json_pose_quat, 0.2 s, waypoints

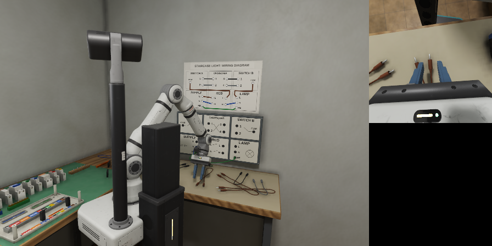R -66 -384 47, -10 43 -90, 97 24 0, 32. Base. Camera -730 605 556, 61 -78 -16, -79 -62 2
{"arm": {"position": [-0.066, -0.384, 0.047], "rotation": [0.177, -0.603, -0.766, -0.139], "gripper": 0.032}, "base": [0.000, 0.000, 0.000]}

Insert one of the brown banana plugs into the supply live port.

{"arm": {"position": [-0.066, -0.384, 0.046]}}
